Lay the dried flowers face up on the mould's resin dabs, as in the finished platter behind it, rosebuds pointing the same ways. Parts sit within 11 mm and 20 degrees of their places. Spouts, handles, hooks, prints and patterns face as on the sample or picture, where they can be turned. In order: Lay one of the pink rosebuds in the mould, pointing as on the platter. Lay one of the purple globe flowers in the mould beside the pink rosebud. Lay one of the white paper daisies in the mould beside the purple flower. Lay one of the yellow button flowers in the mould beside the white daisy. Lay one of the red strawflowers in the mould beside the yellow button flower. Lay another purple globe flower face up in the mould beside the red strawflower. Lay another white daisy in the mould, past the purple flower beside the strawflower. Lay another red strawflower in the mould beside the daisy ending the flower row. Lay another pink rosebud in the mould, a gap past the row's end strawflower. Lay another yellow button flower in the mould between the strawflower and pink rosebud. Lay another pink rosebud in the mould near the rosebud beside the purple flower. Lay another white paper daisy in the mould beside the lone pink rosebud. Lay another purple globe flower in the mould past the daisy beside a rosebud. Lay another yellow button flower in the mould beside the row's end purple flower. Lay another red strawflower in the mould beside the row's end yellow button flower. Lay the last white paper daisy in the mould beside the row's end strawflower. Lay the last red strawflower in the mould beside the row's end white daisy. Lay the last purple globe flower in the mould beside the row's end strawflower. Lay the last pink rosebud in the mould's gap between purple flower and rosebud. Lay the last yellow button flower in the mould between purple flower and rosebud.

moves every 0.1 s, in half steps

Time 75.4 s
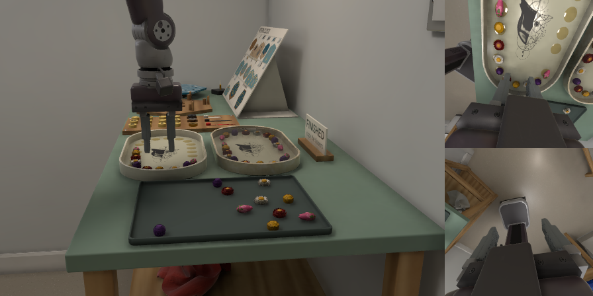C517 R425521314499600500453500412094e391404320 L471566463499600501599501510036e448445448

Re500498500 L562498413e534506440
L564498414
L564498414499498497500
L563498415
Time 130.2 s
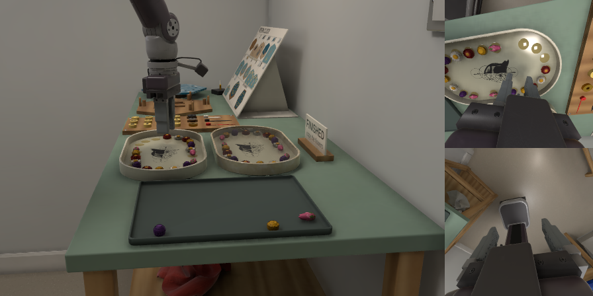C517 R425521314499600500453500412094e391404320 L469566501500600501528499596028e442456467

L507500380498536499500e513466441
Re500500500 L507498380498536499500e517468442
L507498380497536501500
L507500380499536502500
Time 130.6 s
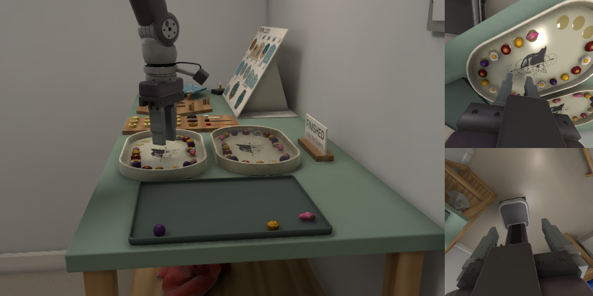C517 R425521314499600500453500412094e391404320 L471566477500600501552500586028e445449455

L508500379500536500500
L509498381498534499500
L509498381498534499500
L507500382498536499500
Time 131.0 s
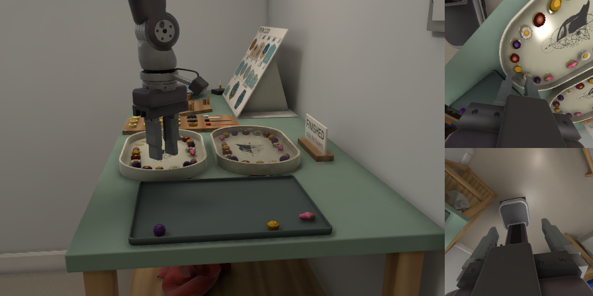C517 R425521314499600500453500412094e391404320 L473566452500600501572499570028e450444441

L507500380498536499500
L508498379497536501500
L510498379497536501500
L508500379498536499500
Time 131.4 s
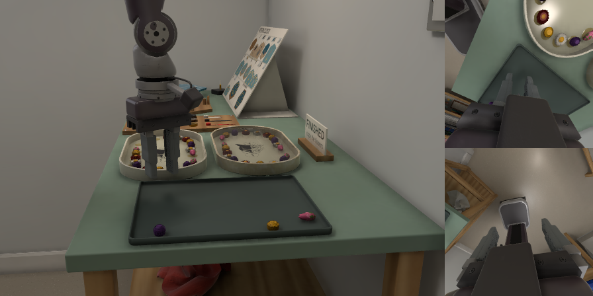C517 R425521314499600500453500412094e391404320 L475566428499600501587500549028e454442424

L507498380498536499500
L507498380498536499500
L507502389498536499500
L505506401496534499500
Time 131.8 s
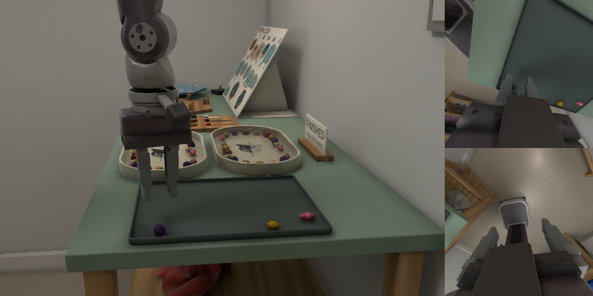C517 R425521314499600500453500412094e391404320 L476567405500600501597500525028e455442407

L504514423496532501500
L505522447498528499500
L503520472498518499500
L500510487
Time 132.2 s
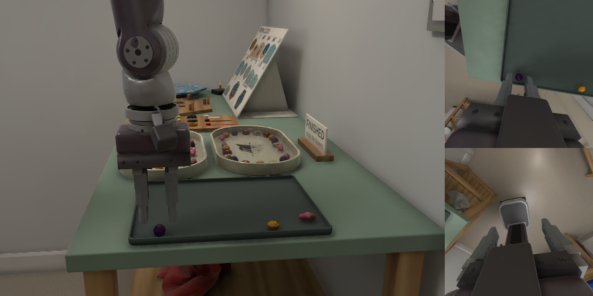C517 R425521314499600500453500412094e391404320 L477571395500600500600500509028e457446399

hold
hold
L498498499500500500500
hold
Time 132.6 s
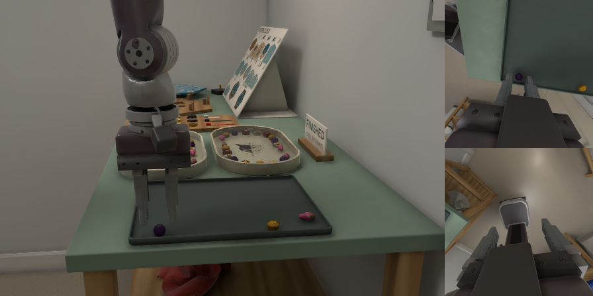C517 R425521314499600500453500412094e391404320 L477571395500600500600500508028e457447399

hold
L497512501
L497526501
L499524502
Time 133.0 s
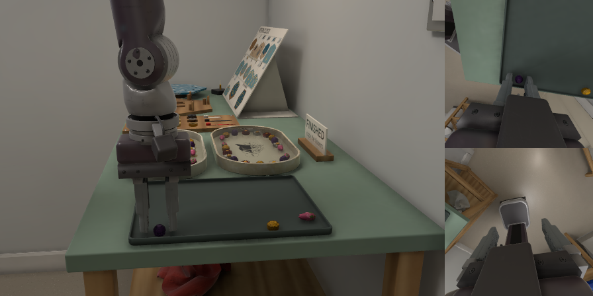C517 R425521314499600500453500412094e391404320 L477574395500600500600500508028e458449399

L500516500
hold
hold
hold
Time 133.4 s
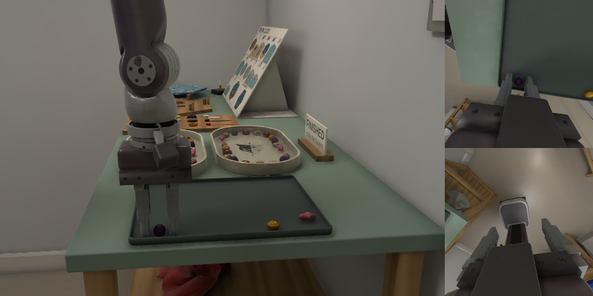C517 R425521314499600500453500412094e391404320 L477576395500600500600500508028e459451399

L497498501500500500486
hold
hold
L498498499
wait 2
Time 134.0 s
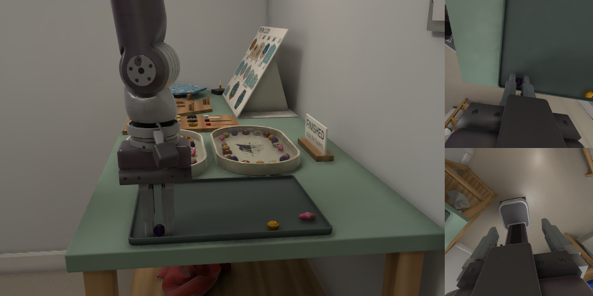C517 R425521314499600500453500412094e391404320 L477576395500600500600500509016e459451399

L498482499
L497466501500502500500
L496458513500506500500
L494462532500512500500
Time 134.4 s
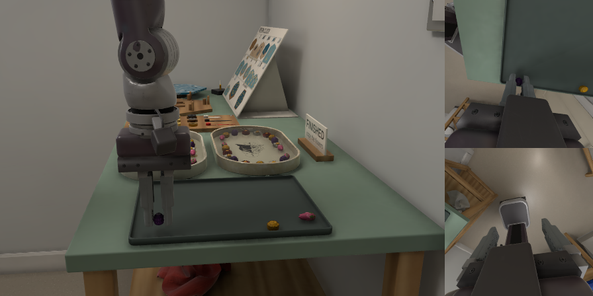C517 R425522314499600500453500412094e391404320 L477570396500600500600500507015e457446400

L490472558500520500500
L487484580500526500500
L487492599502528501500
L484496613503528499500
